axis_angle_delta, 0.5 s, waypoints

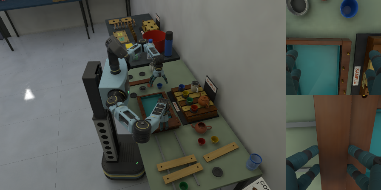R 360 -186 934, 0 0 -100, -24 97 -1, 43, tips 19 -29 130, 19 29 131, -19 29 131, -19 -29 131. L 342 194 1005, 0 0 -100, 97 26 0, 112, tips 18 66 131, 19 -66 131, -19 -66 131, -19 66 131. Base. Camera 297 -1050 2072, -5 72 -70, 100 3 -4

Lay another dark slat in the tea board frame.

right position: -2.4 13.4 -0.5; rotation: 0.59 0.32 -0.74 0.6; gripper: 2.8; thumb: 0.0 0.9 -0.2; index: 0.0 -1.3 -0.3; middle: 0.0 -1.4 -0.4; ring: 0.0 1.4 -0.4
left position: 0.0 0.1 0.0; rotation: 0.11 0.88 -0.47 0.9; thumb: 0.0 0.0 0.0; index: 0.0 0.0 0.0; middle: 0.0 0.0 0.0; ring: 0.0 0.0 0.0
base: 0.0 0.0 0.0
